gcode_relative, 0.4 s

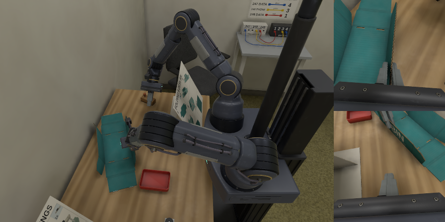R 442 -322 115, 16 60 -78, 97 -25 0, 0. L 518 -97 55, 20 -56 -81, -95 -31 -3, 8. Base. Camera 350 606 904, -1 -74 -67, -100 1 0

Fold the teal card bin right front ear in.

T2 G91 G1 X11.2 Y3.7 Z1.4 A0.0 B0.0 C0.0 S0.2
